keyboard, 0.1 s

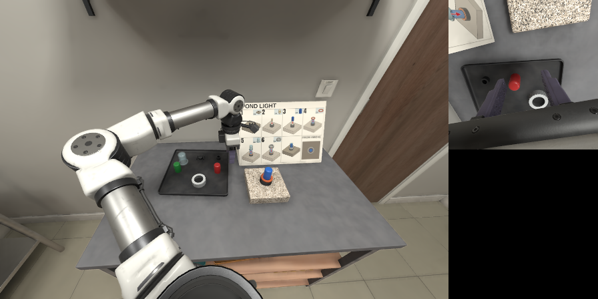R 25 419 464, 1 100 0, 13 0 -99, 57. Base. Head -12 40. Camera 557, 0 64 77, 100 0 0

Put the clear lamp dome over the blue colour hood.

> a22 f3 w9 q2
